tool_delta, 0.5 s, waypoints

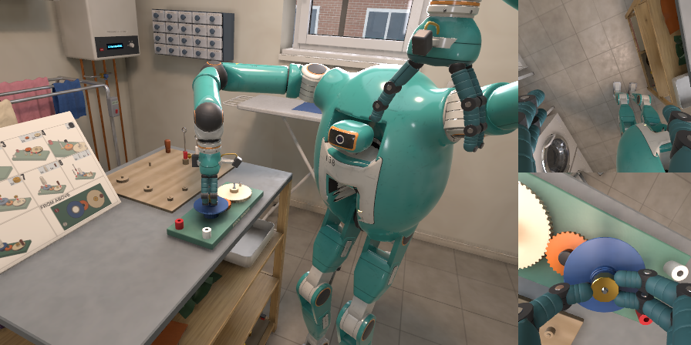R -110 465 803, 1 100 -1, 7 -1 -100, 20, tips 0 -20 129, 12 17 131, -12 16 131. L 249 135 482, 0 100 0, -65 0 76, 126, tips 0 75 145, 12 -74 147, -12 -74 147. Base. Camera 540, 2 42 91, 100 -5 0

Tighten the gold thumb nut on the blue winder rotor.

R505500500500501624485t500505498i500494497m500494497 L499500500 B500500500
